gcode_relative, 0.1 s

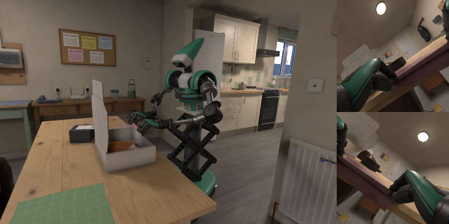R 506 -83 816, 78 11 -62, 61 8 79, 0, tips 12 41 124, 21 47 124, 3 47 125, -12 47 122, -28 86 110. L 515 123 815, 78 -11 -62, -61 9 -78, 0, tips 15 -43 124, 22 -50 126, 6 -46 125, -13 -47 121, -28 -49 109. Base. Camera 911 1266 1205, -47 -86 -21, -88 47 3

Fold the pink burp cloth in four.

G4 P0
